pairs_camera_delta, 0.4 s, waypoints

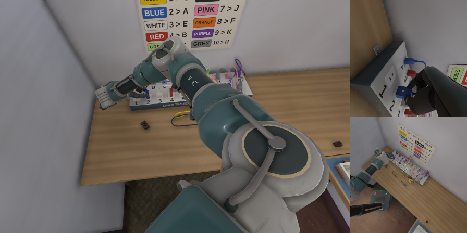R -145 -111 807, 70 25 67, -13 -87 47, 0, tips 11 41 122, 14 67 126, 6 45 63, -10 43 56, -22 42 51. Base. Head -45 57. Camera 696, 0 -54 -84

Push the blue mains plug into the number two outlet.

position x=+5 y=+12 z=+7 rotation rx=-1.6 ry=+0.0 rz=-0.1 thumb thumb_x=+8 thumb_y=+29 thumb_z=-15 index index_x=+8 index_y=-43 index_z=-20 middle middle_x=+0 middle_y=+0 middle_z=+0 ring ring_x=+0 ring_y=+0 ring_z=+0 little little_x=+1 little_y=+0 little_z=+0 | base forward=+0 left=+0 turn_left=+0.0
